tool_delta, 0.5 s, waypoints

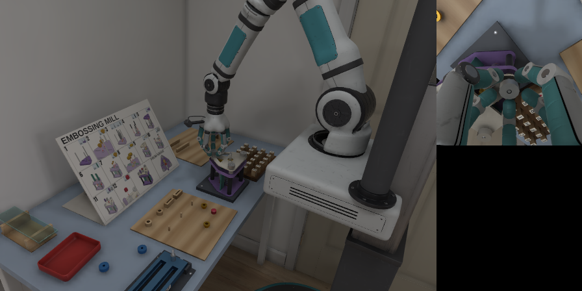R 11 541 997, 0 100 0, 53 0 85, 34, tips 0 -25 147, 23 -8 147, 15 20 147, -14 20 146, -24 -8 147. Base. Camera 686, 2 46 89, 100 -5 0

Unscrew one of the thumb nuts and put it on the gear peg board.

R500500500500500621499i500500500m500500500r500500500l500500500
